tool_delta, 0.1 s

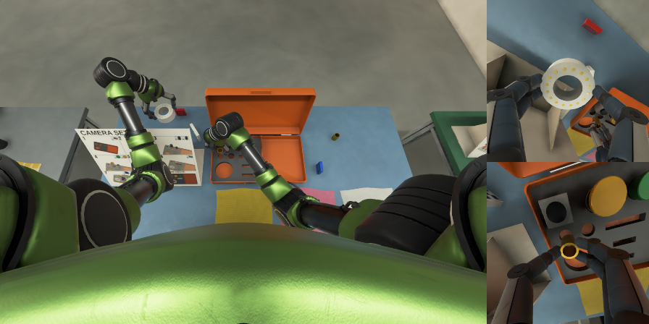R -107 762 351, 4 100 -1, 99 -4 -16, 18, tips 0 -17 145, 12 18 146, -12 17 146. L -337 651 485, 0 100 0, 88 0 47, 72, tips 0 45 145, 12 -44 146, -12 -44 146. Base. Head 0 69. Camera 854, 0 93 36, 100 0 0

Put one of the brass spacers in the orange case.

R500494507501500500485t500509497i500493498m500492498 L500500500500500500485t500482498i500515499m500515498 B500500500 E500499
